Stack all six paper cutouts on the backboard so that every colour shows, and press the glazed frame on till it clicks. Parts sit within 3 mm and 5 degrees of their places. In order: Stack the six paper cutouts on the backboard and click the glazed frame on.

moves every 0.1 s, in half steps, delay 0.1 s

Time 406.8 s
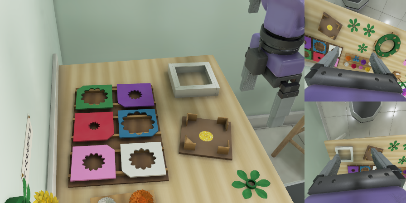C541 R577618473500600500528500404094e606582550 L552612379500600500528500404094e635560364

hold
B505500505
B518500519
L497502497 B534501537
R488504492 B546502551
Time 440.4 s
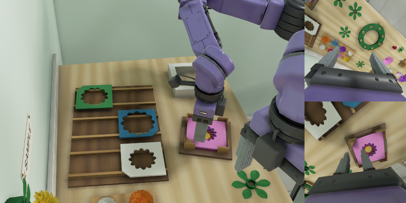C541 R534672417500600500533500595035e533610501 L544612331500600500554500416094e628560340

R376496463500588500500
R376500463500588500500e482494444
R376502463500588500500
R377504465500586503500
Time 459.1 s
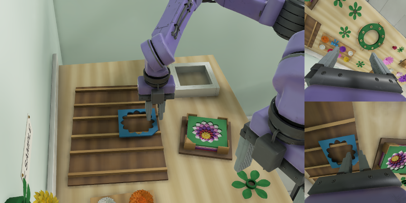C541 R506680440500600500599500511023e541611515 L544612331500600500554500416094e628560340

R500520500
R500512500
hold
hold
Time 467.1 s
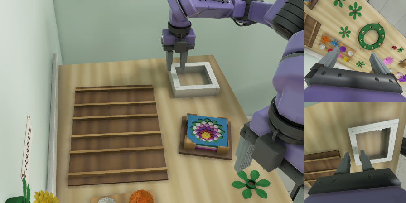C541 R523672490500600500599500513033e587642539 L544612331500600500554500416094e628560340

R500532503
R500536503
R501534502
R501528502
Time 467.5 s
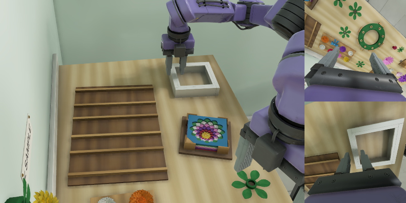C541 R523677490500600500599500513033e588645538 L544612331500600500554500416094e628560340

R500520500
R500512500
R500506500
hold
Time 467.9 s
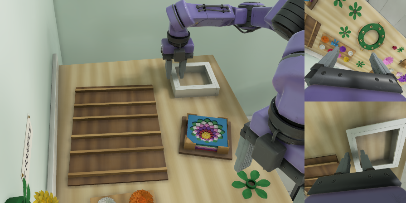C541 R523680490500600500599500513033e590647537 L544612331500600500554500416094e628560340

hold
R500500500500502500467
hold
hold
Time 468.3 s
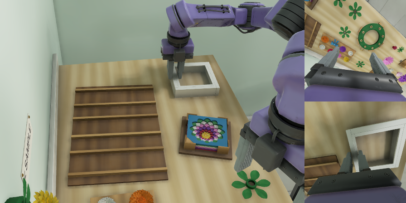C541 R523680490500600500599500512018e590647537 L544612331500600500554500416094e628560340

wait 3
R500486500
R500470500
R501438492
R502414477500502500500e462442516
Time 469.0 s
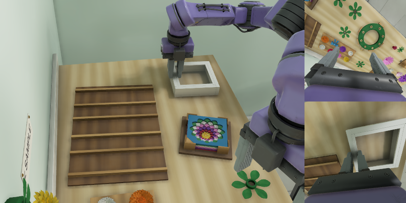C541 R523679490500600500599500512018e589646537 L544612331500600500554500416094e628560340

R504400445500506500500e435426512
R507408411500510500500
R508434379500514500500
R510464359499516498500
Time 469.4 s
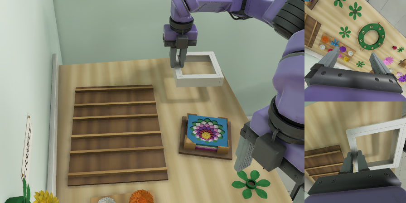C541 R524663483500600500600500508018e580635539 L544612331500600500554500416094e628560340

R510484349499518498500
R510496346499518498500
R510504346500518500500
R510512349498518501500
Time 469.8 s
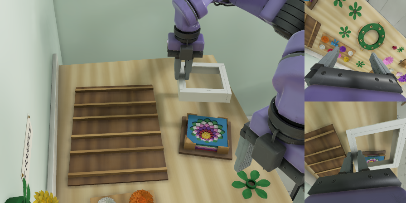C541 R525659458500600501600500498018e560619533 L544612331500600500554500416094e628560340

R509530367497516500500
R507548393497512500500
R505552434497508500500
R500546469
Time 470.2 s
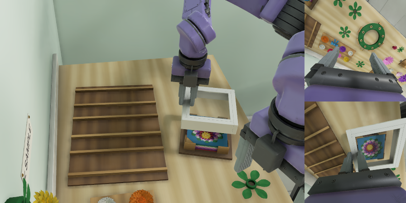C541 R528663435500600501599500488018e543605517 L544612331500600500554500416094e628560340

R500528490
hold
hold
R500500500
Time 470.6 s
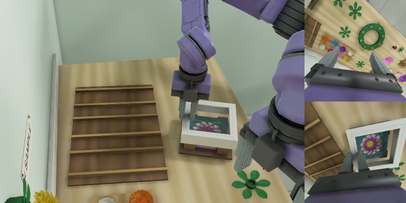C541 R528669431500600500599500487018e540604513 L544612331500600500554500416094e628560340

hold
hold
R500500503
R498502504
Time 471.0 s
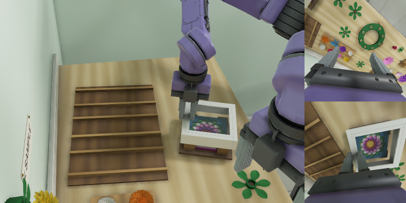C541 R528669431500600500599500487018e541604513 L544612331500600500554500416094e628560340

R500506503
R498510501
R500516500
R500522500
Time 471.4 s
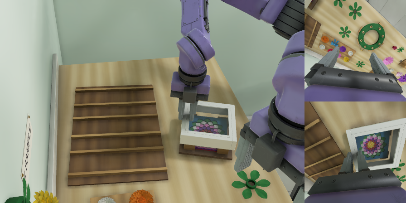C541 R527671431500600500599500487018e541605514 L544612331500600500554500416094e628560340

R501526502
R501528502
R500528500
R502526499
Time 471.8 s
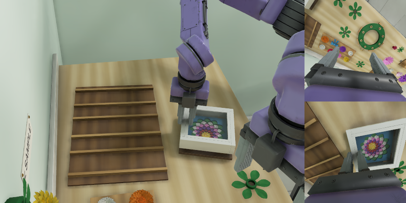C541 R527675432500600500599500487018e540606513 L544612331500600500554500416094e628560340

R502518499
hold
hold
hold
R500500500500500500514
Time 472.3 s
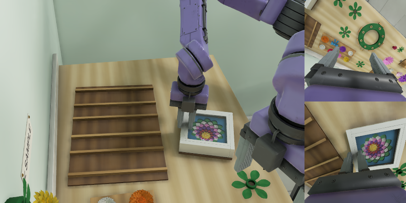C541 R527678431500600500599500487018e540606513 L544612331500600500554500416094e628560340

hold
hold
hold
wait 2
R500488500
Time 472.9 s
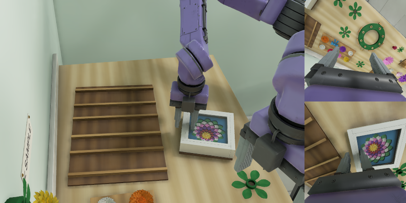C541 R527678431500600500599500487032e540606513 L544612331500600500554500416094e628560340

R507476499500500500540
R530468496500500500540
R560470491500500500540
R579484489500502500522
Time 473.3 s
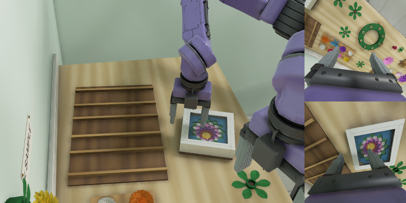C541 R530674431500600500599500487087e540606513 L544612331500600500554500416094e628560340

R583500488e495496494
R560516491e492504491
R535524495
R513524497
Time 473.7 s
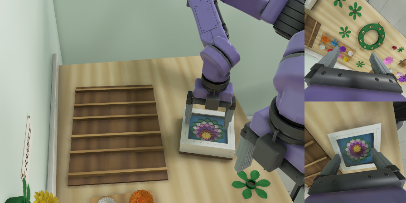C541 R542674429499600500599501486094e540605512 L544612331500600500554500416094e628560340

R504520499
R502512499
R500506500
hold
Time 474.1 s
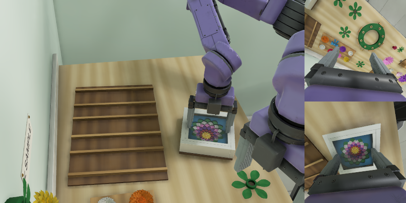C541 R543677429500600500599500486094e539605511 L544612331500600500554500416094e628560340

hold
R500510500
R500514500
R500520500
R500524500
R500528500
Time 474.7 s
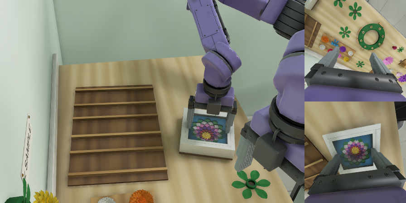C541 R543678429500600500599500486094e539605511 L544612331500600500554500416094e628560340

R500530500
R501532502
hold
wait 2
R501518502
